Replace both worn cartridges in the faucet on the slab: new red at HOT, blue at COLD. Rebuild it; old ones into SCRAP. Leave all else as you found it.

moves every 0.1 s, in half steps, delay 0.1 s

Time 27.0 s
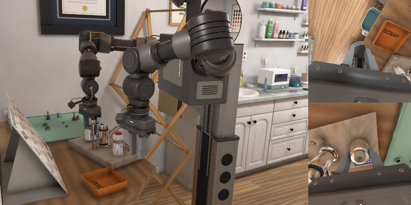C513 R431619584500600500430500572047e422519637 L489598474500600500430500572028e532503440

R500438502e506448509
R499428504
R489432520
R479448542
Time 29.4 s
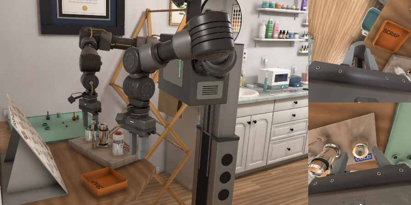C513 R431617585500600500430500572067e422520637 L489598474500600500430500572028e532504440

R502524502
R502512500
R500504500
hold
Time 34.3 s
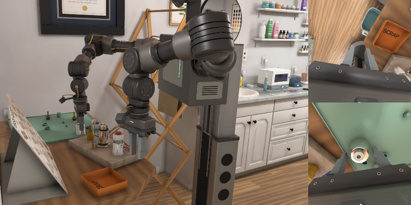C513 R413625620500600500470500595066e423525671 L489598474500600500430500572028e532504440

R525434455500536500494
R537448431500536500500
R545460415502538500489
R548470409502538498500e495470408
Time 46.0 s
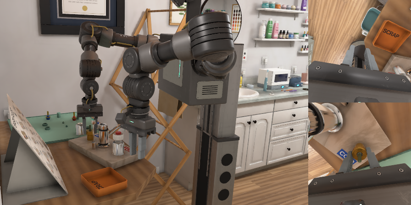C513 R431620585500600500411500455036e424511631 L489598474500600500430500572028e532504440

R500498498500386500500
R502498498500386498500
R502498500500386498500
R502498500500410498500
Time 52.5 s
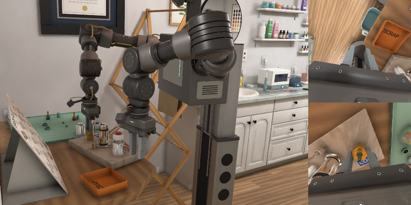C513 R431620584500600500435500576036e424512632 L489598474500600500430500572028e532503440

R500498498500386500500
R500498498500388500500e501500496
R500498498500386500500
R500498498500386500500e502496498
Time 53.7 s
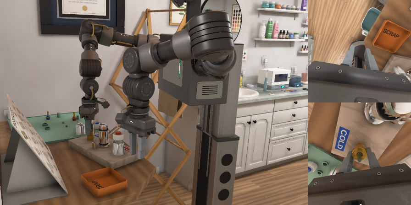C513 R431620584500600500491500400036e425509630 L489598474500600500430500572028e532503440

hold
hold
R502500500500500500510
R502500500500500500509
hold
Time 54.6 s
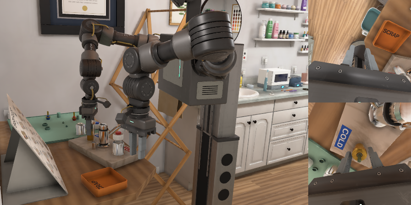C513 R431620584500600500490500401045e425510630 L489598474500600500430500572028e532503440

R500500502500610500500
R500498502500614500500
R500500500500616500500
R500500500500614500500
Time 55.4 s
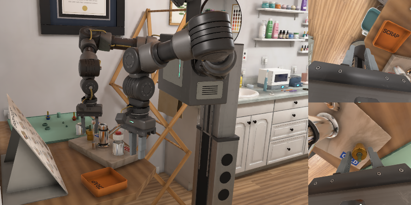C513 R431620584500600500401500515045e422519636 L489598474500600500430500572028e532504440

R500500500500614500500
R500500502500614500500
R500500500500614500500e499514504
R500500500500614500500
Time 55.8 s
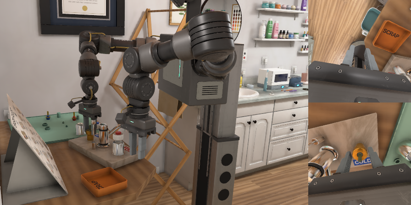C513 R431620584500600500444500583045e422523638 L489598474500600500430500572028e532504440

R500500500500614500500
R500500500500614500500
R500500500502612500500e501496494
R500500502502612500500
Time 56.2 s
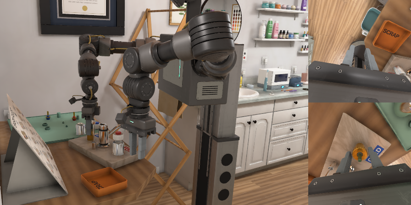C513 R431620584500600500514500599045e422526639 L489598474500600500430500572028e532504440

R500498500500612500500e500500502
R502500500500614500500e500498500
R500500500500612500500e501490496
R500500500500612500500
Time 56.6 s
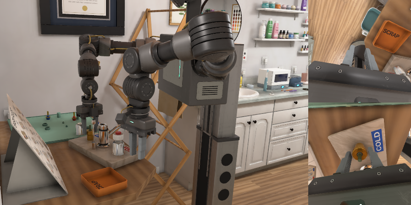C513 R431620584500600500588500548045e422525638 L489598474500600500430500572028e532503440

R500500502500614500500e500502502
R500500500500616500500e502498498
R500500500500614500500
R502500500500606500500e499512504
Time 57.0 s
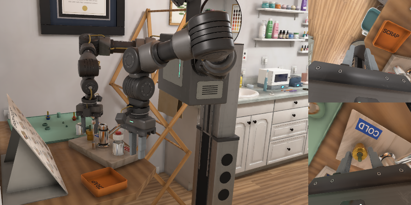C513 R431620584500600500595500468045e422526639 L489598474500600500430500572028e532504440

R500500500500568500500
R500500500500526500500
hold
hold
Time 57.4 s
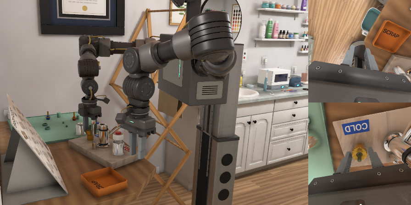C513 R431620584500600500574500433045e422527639 L489598474500600500430500572028e532504440

R500498502500500500481
hold
R500500500
hold
hold
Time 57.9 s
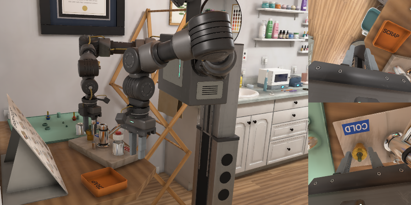C513 R431620584500600500574500433045e421527639 L489598474500600500430500572028e532504440

hold
hold
hold
R500500500500492500500
R500500500500454500500
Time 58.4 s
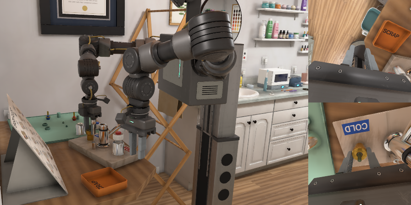C513 R431620584500600500574500433036e422527639 L489598474500600500430500572028e532504440

R500498500500412500500
R500498500500390500500e503480491
R500498500500386500500
R500498500500386500500e503478491
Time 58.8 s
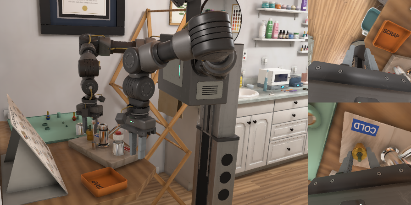C513 R431620584500600500599500489036e422524638 L489598474500600500430500572028e532504440

R500498500500386500500
R500498500500386500500
R500498500500386500500e504476489
R500498500500386500500
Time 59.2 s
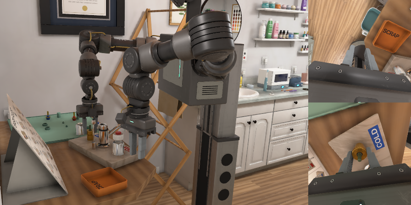C513 R431620584500600500575500566036e422519636 L489598474500600500430500572028e532504440

R500498500500384500500
R500498500500386500500e504476489
R500498500500386500500
R500498500500384500500
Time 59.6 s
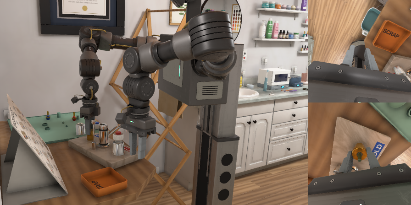C513 R431620584500600500512500599036e423516635 L489598474500600500430500572028e532503440

R500498500500386500500
R500498500500388500500e508478485
R500498500500386500500
R500498498500386500500e502494498
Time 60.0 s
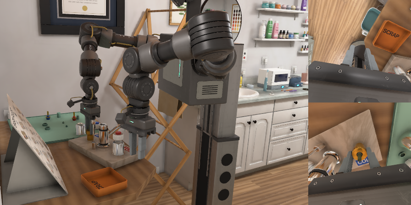C513 R431620584500600500427500568036e425511631 L489598474500600500430500572028e532503440

R500498498500386500500
R500496498500386500500e500500500
R500496498500388500500e499500504
R500496498500386500500
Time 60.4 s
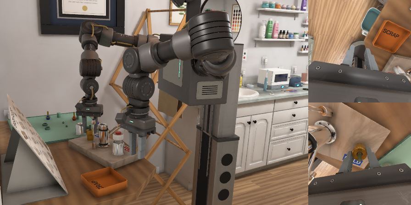C513 R431620585500600500400500503036e425511631 L489598474500600500430500572028e532503440

R500496498500384500500e500500500
R500496498500386500500
R500496498500386498500
R502496500500388498500
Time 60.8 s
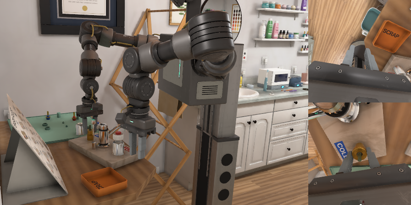C513 R431619584500600500431500428036e425511631 L489598474500600500430500572028e532503440

R502498500500394500500
R500500500500432500500
R500500500500474500500
hold
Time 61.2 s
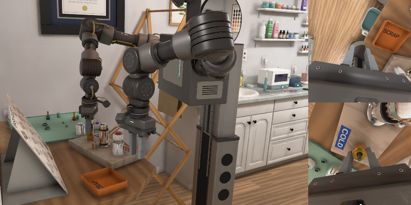C513 R431619584500600500495500400036e426507629 L489598474500600500430500572028e532503440

hold
R500486500500514500500
R500470500500528500500
R500456500500534500500
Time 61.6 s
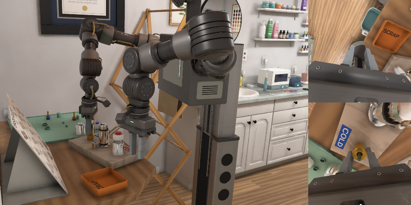C513 R431617584500600500488500401036e426506630 L489598474500600500430500572028e532503440

R499448504500534500500
R487448520500534500500
R474458539500534500500
R457482560500534500500e492500570
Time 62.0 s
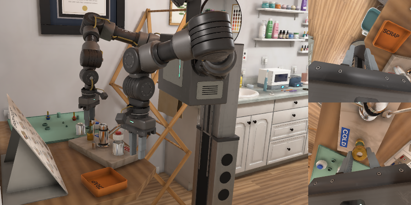C513 R430608586500600500467500406036e426500634 L489598474500600500430500572028e532503440

R446506576500534500500e486524584
R441520583500534498500
R441524583500534500500e490538585
R441524583500534500500e494544584
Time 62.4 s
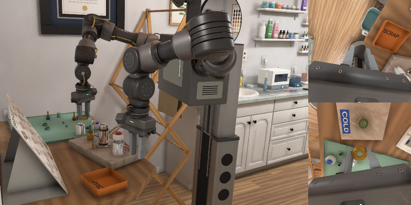C513 R418608602501600500442500418036e424505655 L488598474500600500430500572028e532503440

R441524583500534502500
R441524583502534502500
R443524581502534500500e504534562
R446528576500534500500e506542558
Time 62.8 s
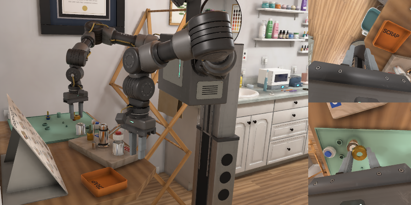C513 R407613618500600500426500433036e424511667 L489598474500600500430500572028e532503440

R451538571500534500500
R469552546500534502500
R487560518500534502500
R498560502500534502500
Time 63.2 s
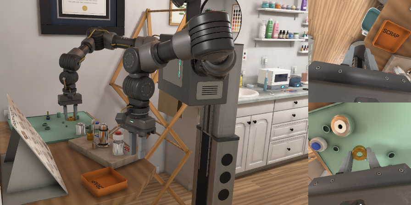C513 R397623632501600500410500457036e424522676 L489598474500600500430500572028e532504440

R500548498500534502500
R502536498500534500500
R502524500500532500500
R500512500500520500500
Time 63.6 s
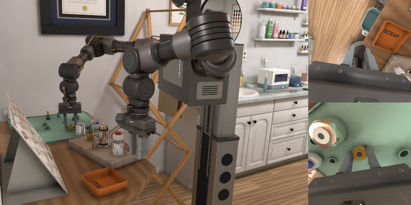C513 R397632632500600500402500480036e424529675 L489598474500600500430500572028e532504440

hold
hold
hold
R500502500500500500518
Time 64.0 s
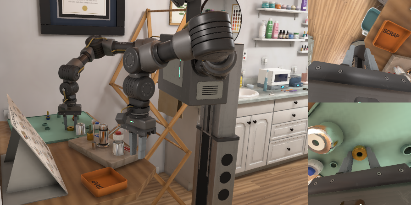C513 R397633632500600500401500486036e424529675 L489598474500600500430500572028e532504440

hold
hold
hold
R500500500500506500500 L499500504
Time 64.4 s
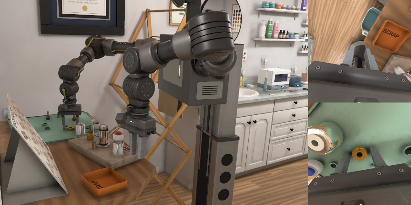C513 R397633632500600500401500486054e424529675 L489598474500600500430500572028e532504440

R500498500500542500500 L490500526
R500498500500580500500 L482500552
R500500502500600500500 L474498573
R498498502500598500500 L468500588
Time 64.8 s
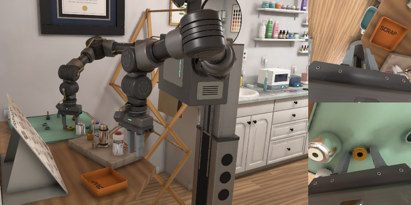C513 R397633632500600500406500533054e424532676 L485598483500600500430500572028e523502444

R498476500496574503500 L466500597e404480555
R496450503495550505500 L466500601e401480565
R486434513495536505500 L465498603e403484573
R474438527495532505497 L465500603e409492576
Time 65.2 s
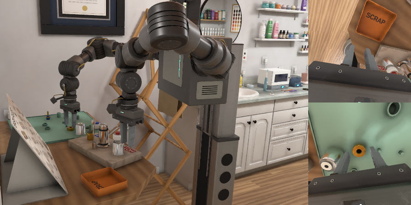C513 R396625633498600498429500570054e426529682 L478598504500600500430500572028e502498457

R458450539493532507497 L462500602e416494581
R446468554495534507500 L463500604e423496586
R439482561495534507494 L463500606e428496591
R437492561495534507488 L463500604
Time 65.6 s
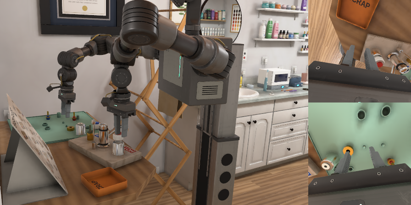C513 R387617641492600495445500584046e428526688 L471598523500600500430500572028e489497471

R437494561497532507500 L463500604
R437494561497532509493 L464500601
R437494561498534511500 L462500602
R440496563499534508496 L462500602e464502597
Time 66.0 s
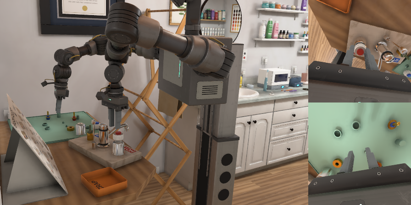C513 R372616656485599495470501595032e430527692 L462598547500600500430500572028e474498495

R438496565499534508500 L459500604e470500598
R437496561500532510500 L454500599
R443502556500532510500 L446500592
R449508549502532510500 L435502584
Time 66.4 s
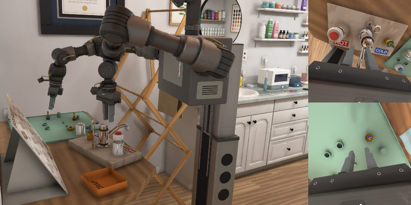C513 R359615669478598498494501600028e429529690 L452598569500600500430501572028e468500517

R464518537502534510500 L425504571
R476524524501532508500 L419508558
R488520514501520506500 L428522544
L445536534
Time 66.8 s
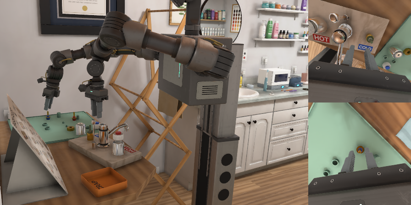C513 R353619675474596503514500599028e428532687 L438599581501600500430501572028e466503530

L467544520
L483542507
L494528499
hold
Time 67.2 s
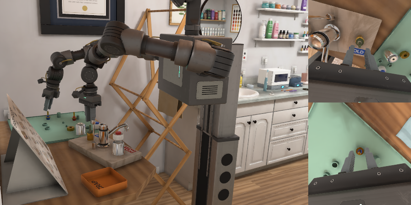C513 R353620675473596504515500599028e428533687 L432608585501600500430500572028e465511539

hold
hold
L500516500
L500532498
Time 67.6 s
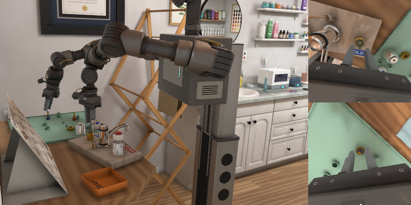C513 R353620675473596504515500599028e428533687 L431610585500600500430500572028e465513539

L500532498
L498522498e496528499
L500512498
hold
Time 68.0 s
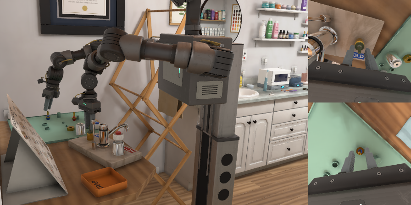C513 R353620675473596504515500599028e428533687 L431615584500600500430500572028e464518539

hold
L500500500500500500472
L500500500
hold
hold
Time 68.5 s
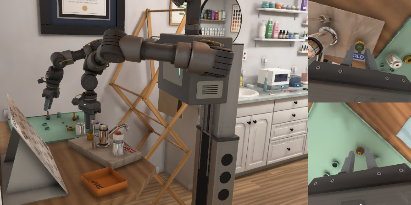C513 R353620675473596504515500599028e428533687 L431615584500600500430500572018e464518539

hold
hold
hold
hold
R502514498 L500482500
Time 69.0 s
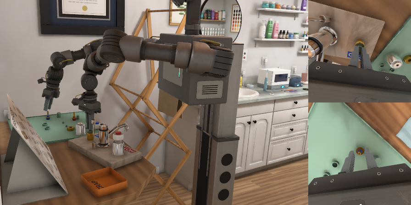C513 R353620675473596504515500599028e428533687 L431615584500600500430500572007e464518539

R503528495 L502466500
R503530495 L506450497
R502520498500500500472 L509440494
R502510500 L520428487
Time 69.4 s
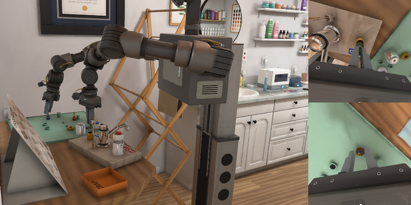C513 R353625675473596504515500599028e428536686 L432607584500600500430500572007e464514538

L533422478
L553428465
L569444454e515448431
L575468441e515464420
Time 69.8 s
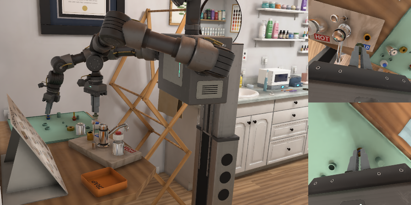C513 R354626675473596504515500599007e428536686 L440592579499600500430499572007e466503529

R500498498 L573486429e516478412
L552498412
L530502400
L513506394
